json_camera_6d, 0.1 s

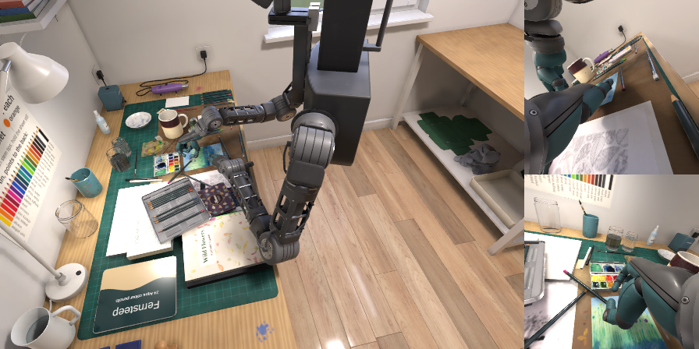R -325 -73 1267, -9 87 49, -97 -18 14, 7, tips 17 31 106, 18 63 108, 7 43 74, -10 40 66. L -173 -11 1299, -10 49 87, 56 75 -36, 21, tips 55 -104 75, 24 -134 108, 5 -146 109, -15 -135 107. Base. Camera 1678, -5 -67 -75
{"right": {"position": [-0.325, -0.073, 1.267], "rotation": [-0.211, 0.466, -0.859, -0.974, -0.180, 0.141], "gripper": 0.007, "thumb": [0.017, 0.031, 0.106], "index": [0.018, 0.063, 0.108], "middle": [0.007, 0.043, 0.074], "ring": [-0.010, 0.040, 0.066]}, "left": {"position": [-0.173, -0.011, 1.299], "rotation": [0.824, -0.448, 0.347, 0.558, 0.750, -0.356], "gripper": 0.021, "thumb": [0.055, -0.104, 0.075], "index": [0.024, -0.134, 0.108], "middle": [0.005, -0.146, 0.109], "ring": [-0.015, -0.135, 0.107]}, "base": [0.000, 0.000, 0.000]}

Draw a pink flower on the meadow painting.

{"right": {"position": [-0.329, -0.074, 1.266], "rotation": [-0.289, 0.563, -0.774, -0.952, -0.252, 0.172], "gripper": 0.006, "thumb": [0.017, 0.032, 0.106], "index": [0.018, 0.062, 0.108], "middle": [0.007, 0.043, 0.074], "ring": [-0.010, 0.040, 0.065]}, "left": {"position": [-0.169, -0.001, 1.305], "rotation": [0.823, -0.450, 0.347, 0.565, 0.718, -0.406], "gripper": 0.006, "thumb": [0.055, -0.104, 0.075], "index": [0.024, -0.124, 0.115], "middle": [0.004, -0.144, 0.111], "ring": [-0.015, -0.132, 0.110]}, "base": [0.000, 0.000, 0.000]}
